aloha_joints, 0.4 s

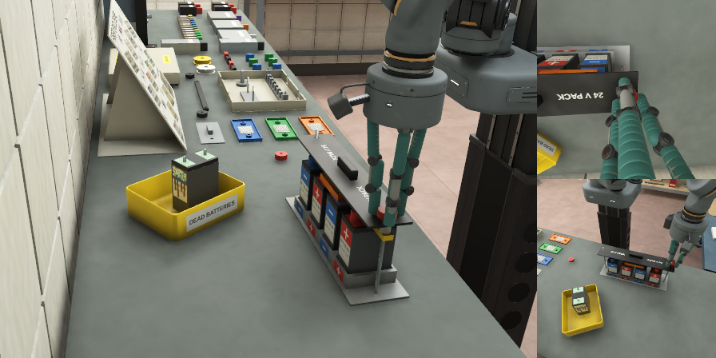R joints -53 2 48 68 -21 75 164, 444 484 149, 0 0 -100, -71 70 0, 25. Torso joints 852. Camera 779 1178 561, -20 -87 -45, -98 21 4
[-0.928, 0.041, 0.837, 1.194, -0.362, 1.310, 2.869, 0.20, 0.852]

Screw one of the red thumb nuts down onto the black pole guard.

[-0.918, 0.031, 0.837, 1.189, -0.364, 1.316, 2.813, 0.28, 0.852]
